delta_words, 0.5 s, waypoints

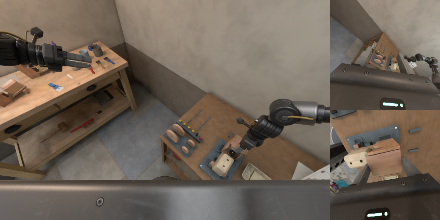R 410 642 222, 0 100 -1, 70 1 71, 83. L -318 289 435, 74 50 44, 67 -61 -43, 70. Base. Head 0 55. Camera 1622, 0 82 57, 100 0 0

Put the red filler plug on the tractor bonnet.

R up 9 tipaway 0 open 13 L right 0 tipaway 0 B500500500
